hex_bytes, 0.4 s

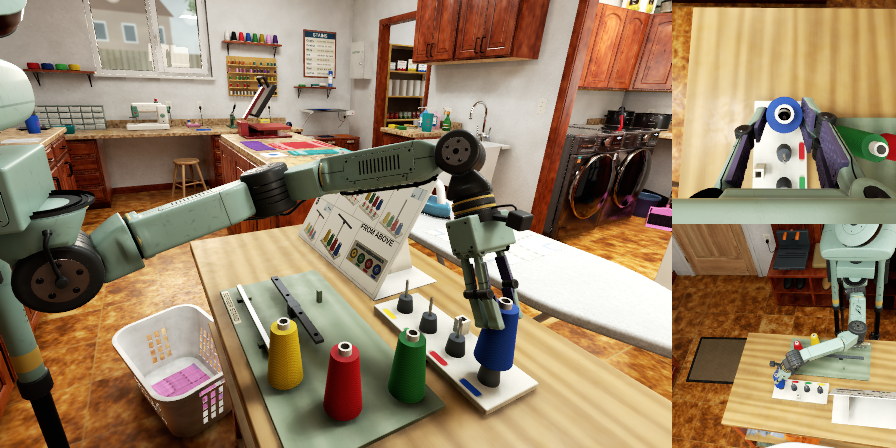R 253 308 457, 23 87 -45, -89 0 -46, 43. Base. Camera 448, 1 36 93, 100 -2 0

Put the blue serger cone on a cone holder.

74E7FD937800800800B87800800800
